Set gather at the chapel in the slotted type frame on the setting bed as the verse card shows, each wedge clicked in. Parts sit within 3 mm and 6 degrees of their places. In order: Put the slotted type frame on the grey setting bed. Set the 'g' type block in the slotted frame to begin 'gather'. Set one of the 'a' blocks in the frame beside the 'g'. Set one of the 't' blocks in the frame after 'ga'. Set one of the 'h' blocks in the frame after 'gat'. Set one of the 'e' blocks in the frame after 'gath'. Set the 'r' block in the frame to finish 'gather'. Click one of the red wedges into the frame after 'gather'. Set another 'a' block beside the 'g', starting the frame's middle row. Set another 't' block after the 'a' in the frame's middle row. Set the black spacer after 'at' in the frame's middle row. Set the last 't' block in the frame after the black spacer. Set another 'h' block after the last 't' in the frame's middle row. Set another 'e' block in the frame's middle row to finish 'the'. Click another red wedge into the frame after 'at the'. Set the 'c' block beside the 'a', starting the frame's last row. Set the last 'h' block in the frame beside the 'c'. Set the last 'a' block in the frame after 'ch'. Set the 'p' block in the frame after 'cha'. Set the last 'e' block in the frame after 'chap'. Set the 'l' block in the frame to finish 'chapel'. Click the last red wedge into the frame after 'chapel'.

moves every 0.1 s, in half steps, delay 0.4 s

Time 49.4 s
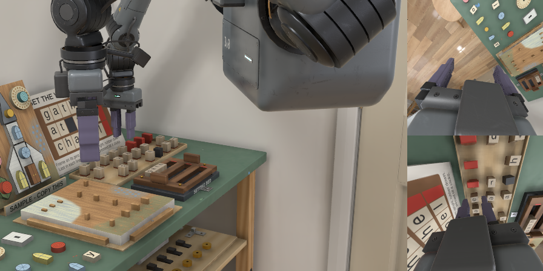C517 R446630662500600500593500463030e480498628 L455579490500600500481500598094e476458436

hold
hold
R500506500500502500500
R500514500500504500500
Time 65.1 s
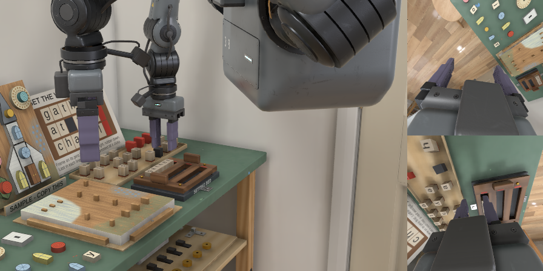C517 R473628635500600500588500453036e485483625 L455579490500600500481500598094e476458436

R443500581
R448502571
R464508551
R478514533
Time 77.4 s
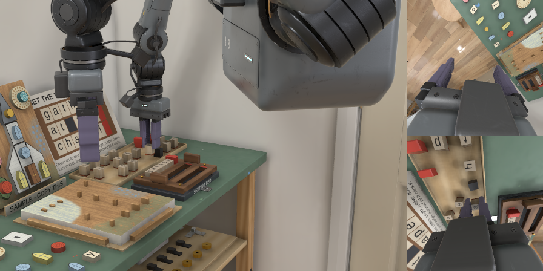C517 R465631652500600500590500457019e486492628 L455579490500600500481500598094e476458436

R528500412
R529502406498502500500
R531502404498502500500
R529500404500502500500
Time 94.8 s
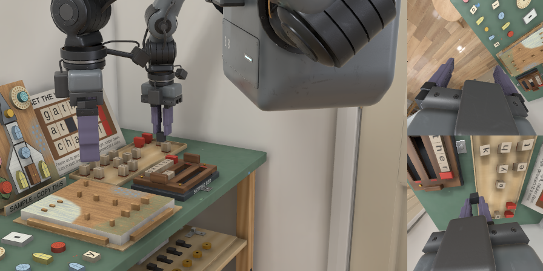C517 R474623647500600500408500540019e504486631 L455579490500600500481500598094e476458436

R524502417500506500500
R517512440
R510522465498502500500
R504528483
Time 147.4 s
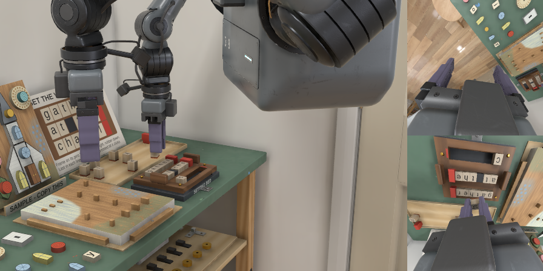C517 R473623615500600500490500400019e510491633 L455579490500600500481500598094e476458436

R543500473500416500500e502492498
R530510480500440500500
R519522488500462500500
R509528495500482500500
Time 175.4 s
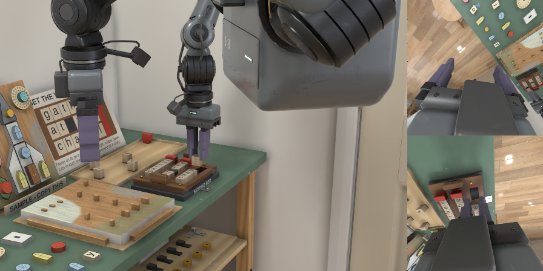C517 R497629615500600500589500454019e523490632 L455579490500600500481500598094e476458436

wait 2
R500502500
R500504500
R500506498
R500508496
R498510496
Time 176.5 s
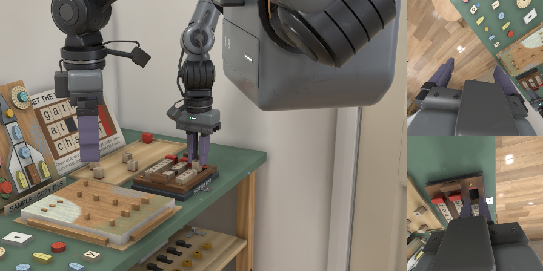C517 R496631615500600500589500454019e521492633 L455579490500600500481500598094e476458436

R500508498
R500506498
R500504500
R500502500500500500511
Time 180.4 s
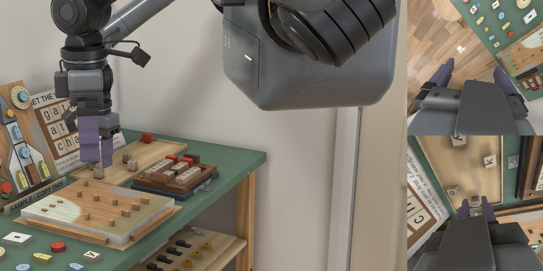C517 R436635620500600500587500450030e493520635 L455579490500600500481500598094e476458436

hold
R500500500500500500470
hold
R500502500
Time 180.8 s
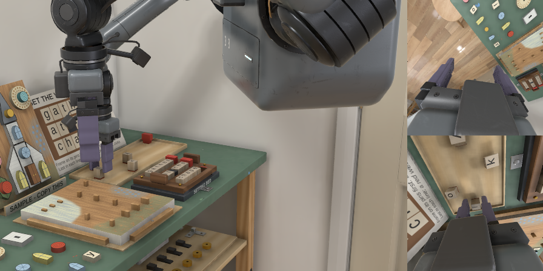C517 R436638620500600500587500450030e492521635 L455579490500600500481500598094e476458436

hold
hold
hold
hold
hold
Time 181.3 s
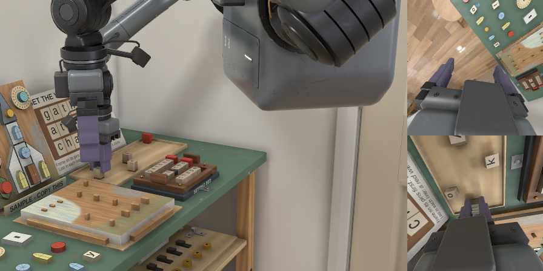C517 R436638620500600500587500450019e492521635 L455579490500600500481500598094e476458436

R500486500
R500470500
R500454500
R502444500
R516450500
R536464500
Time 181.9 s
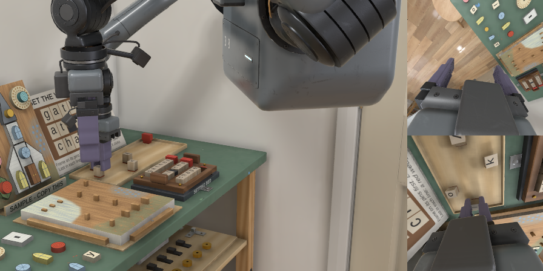C517 R436635620500600500587500450019e492521635 L455579490500600500481500598094e476458436

R568482498e551460506
R598494498500498500500
R619500498
R629500499498498498500
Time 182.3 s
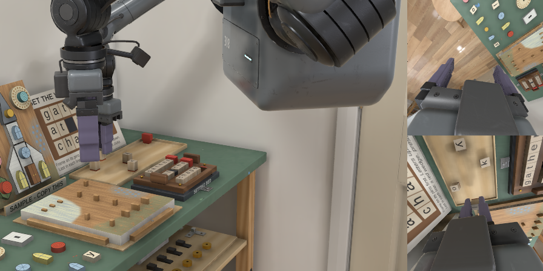C517 R439625620500600500587500450019e497515636 L455579490500600500481500598094e476458436

R629500499e573436487
R629500497498498500500
R622500496
R608500497500498500500
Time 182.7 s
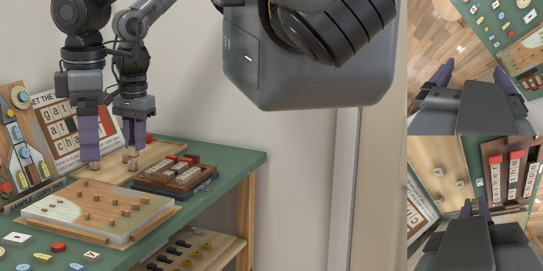C517 R462623620500600501587500451019e510503636 L455579490500600500481500598094e476458436

R578510499e531480488
R548520500
R520526502
R506528499
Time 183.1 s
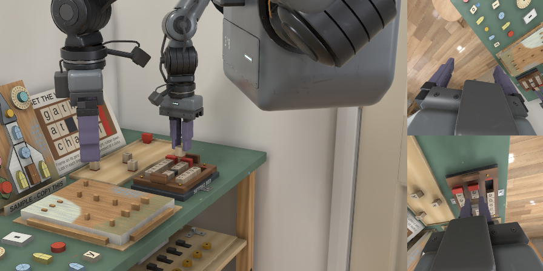C517 R489623619500600500588500453019e524490632 L455579490500600500481500598094e476458436

R500520498
R500510500
hold
hold
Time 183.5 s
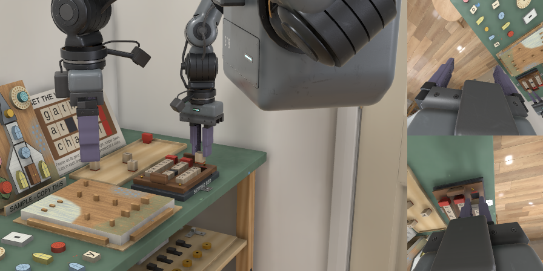C517 R499628619500600500588500453019e527488631 L455579490500600500481500598094e476458436

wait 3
R498502500
R498504498500498500500
R498508496
R500510496
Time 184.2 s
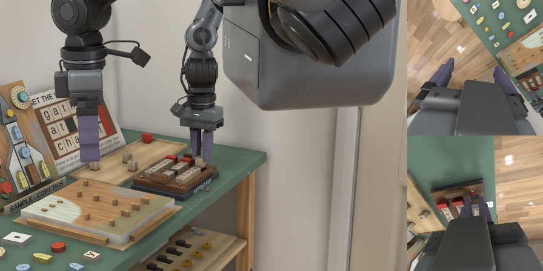C517 R499630619500600500588500453019e525491632 L455579490500600500481500598094e476458436

R498510496
R498510496
R498510496
R498510496
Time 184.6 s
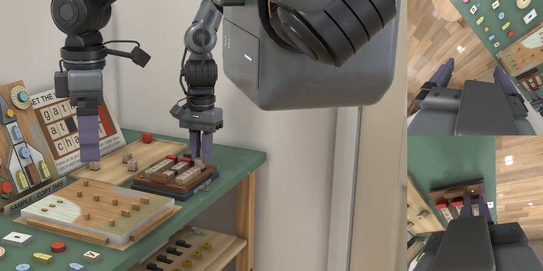C517 R498631619500600500589500454019e525492633 L455579490500600500481500598094e476458436

R500508496
R500508498
R500506498
R500504498
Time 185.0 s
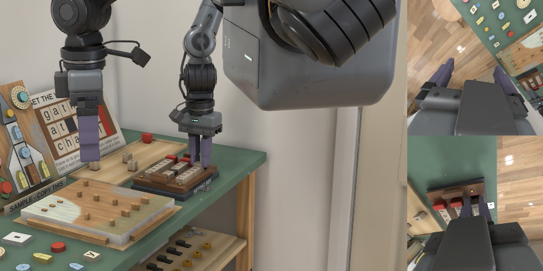C517 R498633618500600500589500454019e523494634 L455579490500600500481500598094e476458436

R500502500500500500511
hold
hold
hold
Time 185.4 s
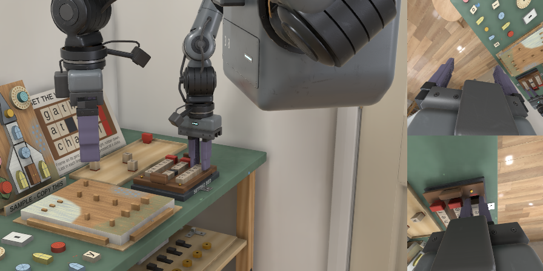C517 R498635617500600500589500454019e522495634 L455579490500600500481500598094e476458436

hold
hold
hold
hold
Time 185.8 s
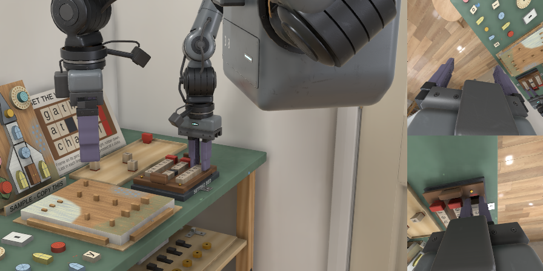C517 R498635617500600500589500454026e521495634 L455579490500600500481500598094e476458436

R500486500500500500506
R498472502
R493466513e527476489
R485468526
R472480552
R459494577
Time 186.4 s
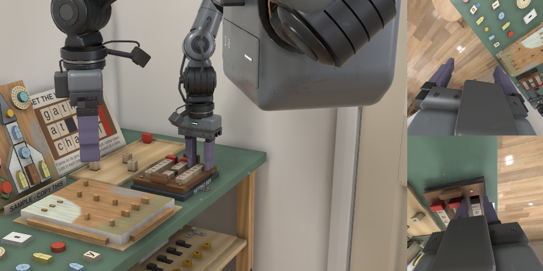C517 R497634617500600500589500454036e522494634 L455579490500600500481500598094e476458436

R448500591
R445500595e481522510
R443500599e477528511
R443500601e465528510
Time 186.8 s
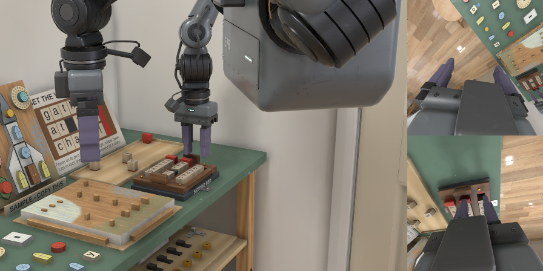C517 R494628624500600500589500454036e526490632 L455579490500600500481500598094e476458436

R445502599e463532510
R445500599
R445500599
R445500599
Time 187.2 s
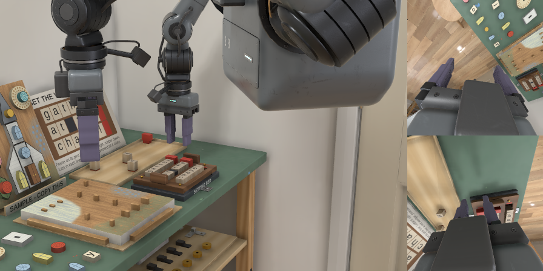C517 R482628645500600500589500454036e521494634 L455579490500600500481500598094e476458436

R446500593
R453502582
R467508560
R480514537
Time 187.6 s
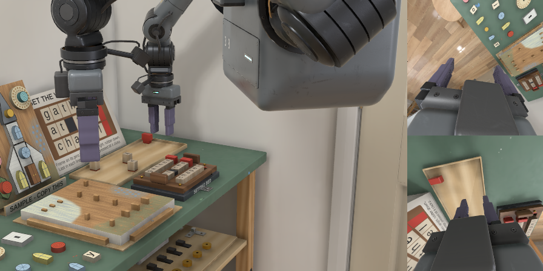C517 R470628667501600499589499454036e511503636 L455579490500600500481500598094e476458436

R492520517
R497520506
R500514502
R500506502
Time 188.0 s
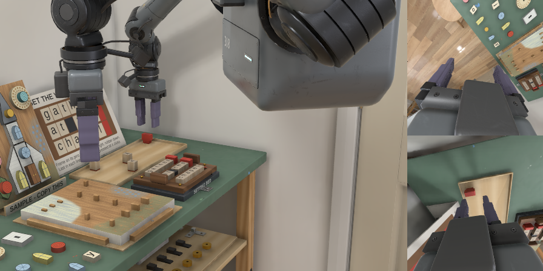C517 R460629685500600499589499454036e499515636 L455579490500600500481500598094e476458436

R500504500
hold
hold
hold
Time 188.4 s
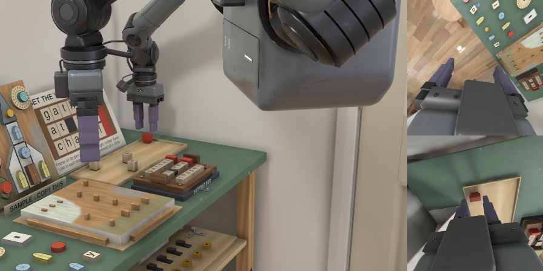C517 R459632687500600500589499454036e496519636 L455579490500600500481500598094e476458436

R500506500
R500514500
R500518500
R500518500
R500514500
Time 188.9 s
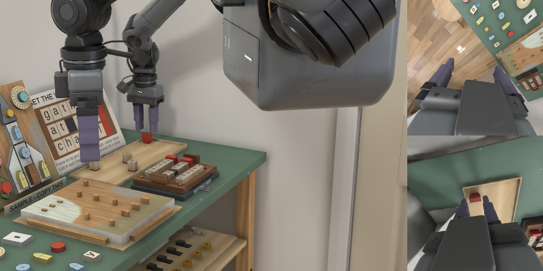C517 R459633687500600500589500454036e496519636 L455579490500600500481500598094e476458436

R500510500
R500504500
hold
hold
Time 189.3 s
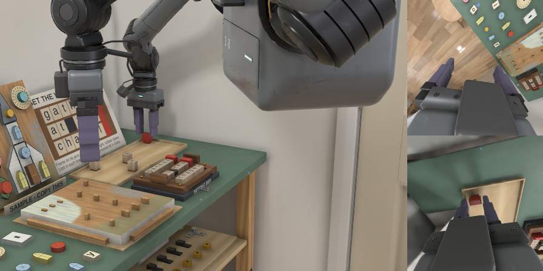C517 R459636687501600500589500454036e494522635 L455579490500600500481500598094e476458436

R500500500500500502464
hold
R500502500500500500500
hold
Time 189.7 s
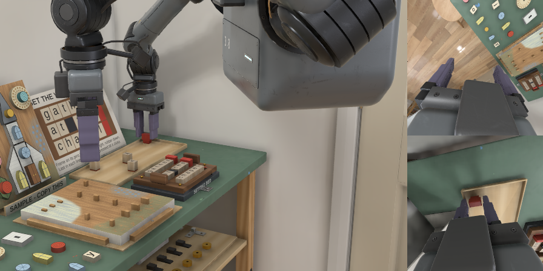C517 R459638687500600500589500454036e494523635 L455579490500600500481500598094e476458436

hold
hold
hold
hold
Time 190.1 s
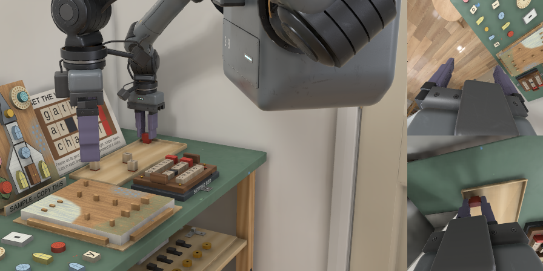C517 R459638687500600500589500454027e494522635 L455579490500600500481500598094e476458436

R500486500
R500470500
R500452502
R502442498
R509448487
R517464474e537462504
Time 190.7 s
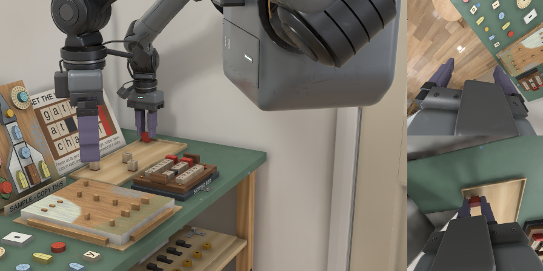C517 R459636687500600500589500454027e495522635 L455579490500600500481500598094e476458436

R530482450
R544494426
R554500413
R555502407
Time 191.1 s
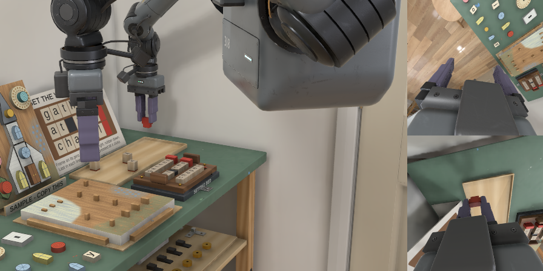C517 R460625685500600500589500454027e500513636 L455579490500600500481500598094e476458436

R555500403e559462491
R557500403
R559500402
R557500403
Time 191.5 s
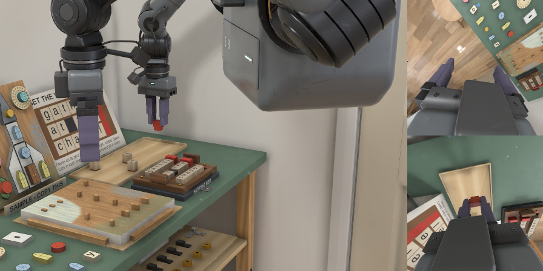C517 R470623669500600501589500454027e512502636 L455579490500600500481500598094e476458436

R557500403e535476486
R557502405e535482488
R552500409
R547500420
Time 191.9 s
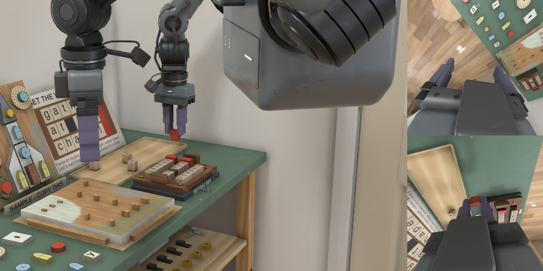C517 R482623647500600500589500454027e523493633 L455579490500600500481500598094e476458436

R536506443500502500500
R520514465
R508518483
R504518496
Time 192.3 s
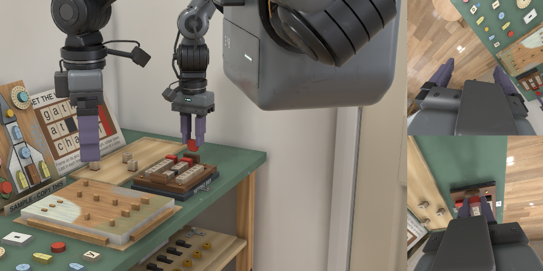C517 R494623626500600500589500454027e530488631 L455579490500600500481500598094e476458436

R500512502
R500506502
R500502500
hold
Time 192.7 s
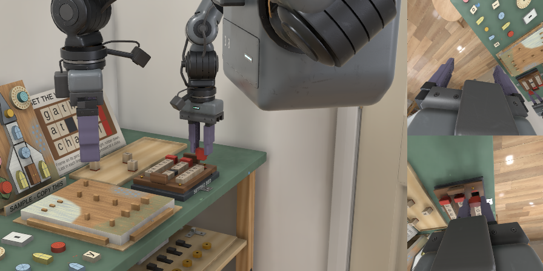C517 R498626619500600500588500453027e530488631 L455579490500600500481500598094e476458436

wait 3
R500502500
R498506500500498498500
R498510498
R500510500
R502510500e500510502
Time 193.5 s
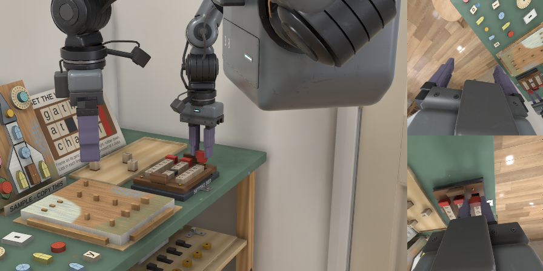C517 R498627619500600500588500453027e529490631 L455579490500600500481500598094e476458436

R500508500e502510502
R500508500
R500510500
R500510500
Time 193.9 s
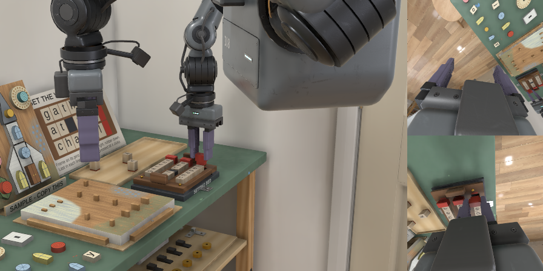C517 R498629619501600500589500454027e528491632 L455579490500600500481500598094e476458436

R500510500
R500510500
R500510500
R500510500
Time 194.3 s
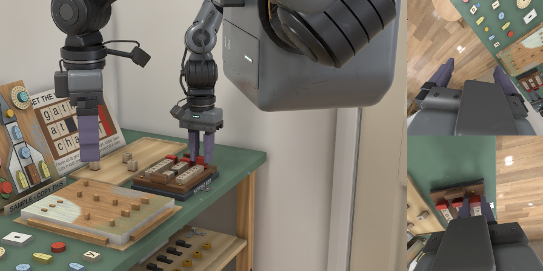C517 R498631619501600500589500454027e527493633 L455579490500600500481500598094e476458436

R500510500
R500512500
R500512500
R500512500
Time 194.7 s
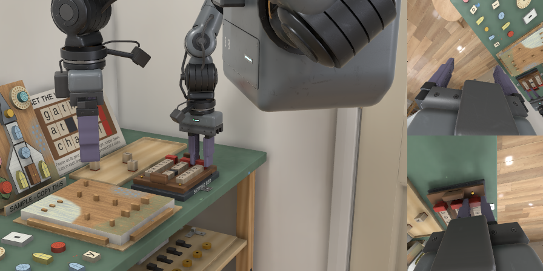C517 R498634619500600500589500454027e526495634 L455579490500600500481500598094e476458436

R500512500500500500500
hold
hold
R500506500
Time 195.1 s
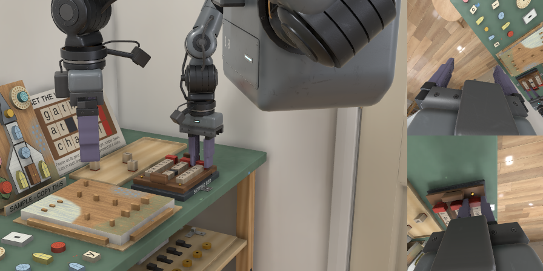C517 R498634619500600500589500454027e525495634 L455580490500600500481500598094e476458436

R500500500500500500510
R500500500500500500507
hold
hold
hold
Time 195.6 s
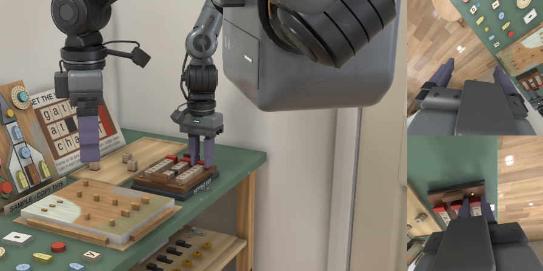C517 R498634619500600500589500454027e525495634 L455580490500600500481500598094e476459436

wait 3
R500486500
R498470500
R496452500e530466484
R491438495500500500540e538460479
